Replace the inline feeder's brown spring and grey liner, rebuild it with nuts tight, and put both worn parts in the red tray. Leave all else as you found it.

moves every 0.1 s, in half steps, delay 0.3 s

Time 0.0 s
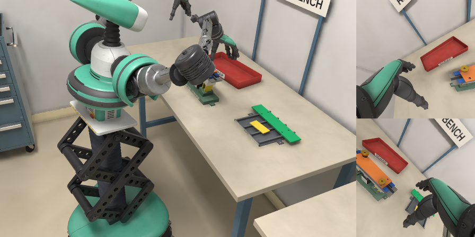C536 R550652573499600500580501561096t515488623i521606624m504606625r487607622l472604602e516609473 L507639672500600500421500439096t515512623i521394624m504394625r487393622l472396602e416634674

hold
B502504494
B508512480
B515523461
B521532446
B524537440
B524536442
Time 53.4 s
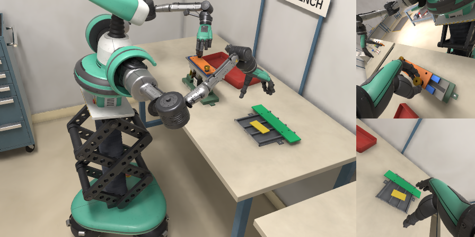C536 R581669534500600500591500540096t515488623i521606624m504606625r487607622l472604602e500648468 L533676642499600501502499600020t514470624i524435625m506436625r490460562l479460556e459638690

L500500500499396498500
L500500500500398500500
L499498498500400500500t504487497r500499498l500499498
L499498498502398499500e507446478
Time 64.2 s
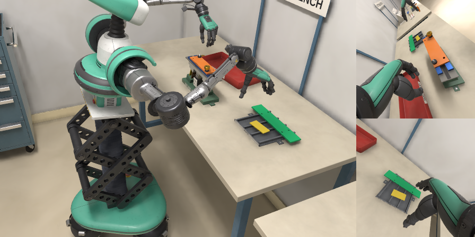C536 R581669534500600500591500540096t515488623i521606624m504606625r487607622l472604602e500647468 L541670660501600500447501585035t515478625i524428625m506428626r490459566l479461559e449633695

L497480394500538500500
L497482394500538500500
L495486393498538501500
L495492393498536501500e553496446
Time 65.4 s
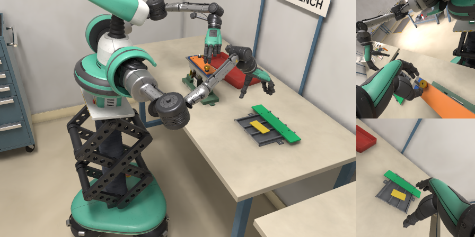C536 R581669534500600500591500541096t515488623i521606624m504606625r487607622l472604602e500648468 L540667604500600500513500599035t515478625i524428625m506428626r490459566l479461559e476629670

L500500500
hold
hold
hold
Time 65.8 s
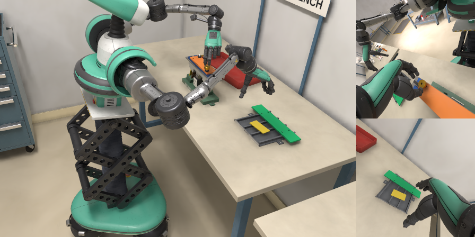C536 R581669534500600500591500540096t515488623i521606624m504606625r487607622l472604602e500648468 L540668604499600500514501599035t515478625i524428625m506428626r490459566l479461559e477631670

L500512500t500499500i500501500m500501500
L500526500501498497500
L500534500
L498530501
L499522503
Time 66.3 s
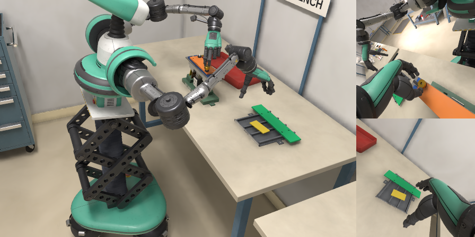C536 R581669534500600500591500540096t515488623i521606624m504606625r487607622l472604602e500648468 L540670604500600500514500599034t515478625i524429625m506429626r490459566l479461559e477631670

L500512500
hold
hold
hold
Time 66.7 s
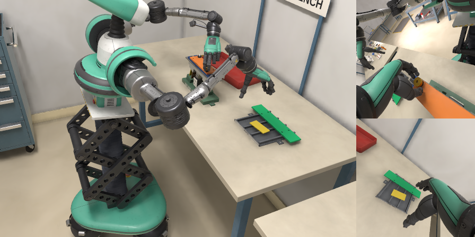C536 R581669534500600500591500540096t515488623i521606624m504606625r487607622l472604602e500648468 L540676604501600500513500599033t515477625i524429625m506429626r490459566l479461559e476634671

Lt500496500i500503500m500503500
Lt500494500i500505500m500506500
hold
Lt499495500i500505500m500506500
Lt499500500i500505500m500506500
L500500500i500505500m500503499
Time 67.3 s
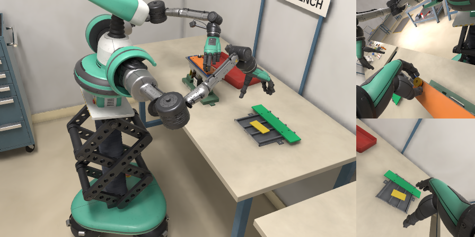C536 R581669534500600500591500540096t515488623i521606624m504606625r487607622l472604602e500648468 L540676604501600500513500599027t516474625i524432625m506432626r490459566l479461559e477634671

Lt500491498i499503499m500504498
Lt502476493i498507498m500509496r500500498l500499498
Lt504465486i497513495m499514493r500500497l500500497
Lt504464484i497516494m499516492l501500497
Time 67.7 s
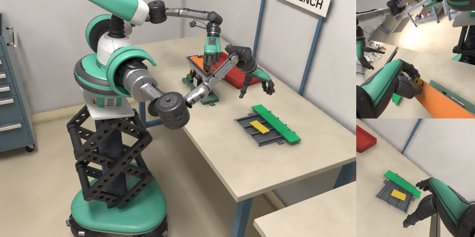C536 R581669534500600500591500540096t515488623i521606624m504606625r487607622l472604602e500648468 L540676604501600500513500599022t515474625i524436626m506437626r490459566l479461559e477634671

Lt504464484i497518493m499518491r500500497l501499498
Lt504465485m499518492r500500497l501499498
Ll500500498
Lm499517492r500500497l500500498
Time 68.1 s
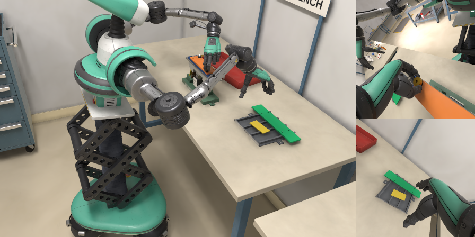C536 R581669534500600500591500540096t515488623i521606624m504606625r487607622l472604602e500648468 L540676604501600500513500599018t515470624i523436625m506437625r490460563l479461557e477634671

Lt503468486i498516494m500515493l500500498
Lt503466485m501516493r500499497l500499498
Lt502473490i499513496m501512495l500499498
L500498500500496500500t502474491i498512496r500499498
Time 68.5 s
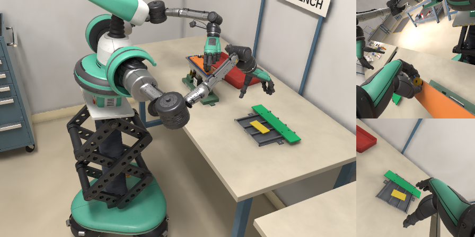C536 R581669534500600500591500540096t515488623i521606624m504606625r487607622l472604602e500648468 L540676604501600500513500599018t515470625i523437625m505438625r490460560l479460554e477634671

L500500500501488502500i498512496r500499498l500499499e492492507
L500500500501480502500l500499499
L500500500500476500500
L500500500499472498500
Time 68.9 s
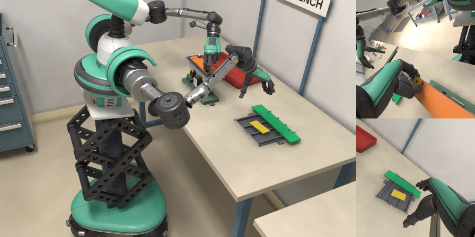C536 R581669534500600500591500540096t515488623i521606624m504606625r487607622l472604602e500648468 L540676604500600500511500599019t515471625i524437625m506438626r490459557l478459552e476634672

L500500500498468501500
L500500500500462500500e477476519
L500500500500456500500
L500500500500448500500t503473490i498512496r499499500
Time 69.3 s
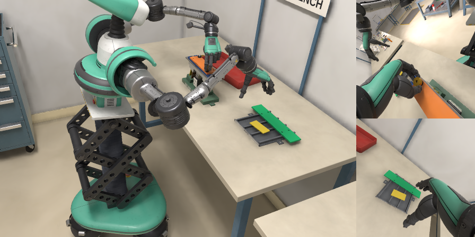C536 R581669534500600500591500540096t515488623i521606624m504606625r487607622l472604602e500648468 L540676604500600500493500600019t515471625i524437625m506438626r490458556l478458551e474632675

L500500500500438500500
L502500499500426500500t503471489i498513496m499514494e460430502
L502502499500414500500
L502502499500408500500
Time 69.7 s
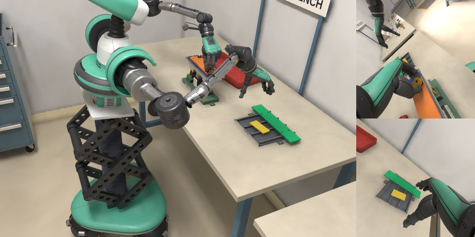C536 R581669534500600500591500540096t515488623i521606624m504606625r487607622l472604602e500647468 L540676604500600500460500592019t515471625i524437625m506438626r490458556l478458551e469627679

L502502499500406500500t504468487i497514495m499515493e466386425
L502502499500404500500t505464484i497516494m499517492
L503502501502400499500e488420398
L503502501502394499500e515472426
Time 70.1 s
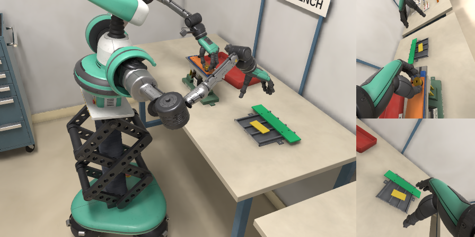C536 R581669534500600500591500540096t515488623i521606624m504606625r487607622l472604602e500648468 L540676604500600500415500553018t514471625i525437625m506438626r490457556l478458551e461610675

L504502500500390500500m501516492e545514454
L504502500499390498500e559532459
L504502500500390500500
L502502499500392500500e557532430
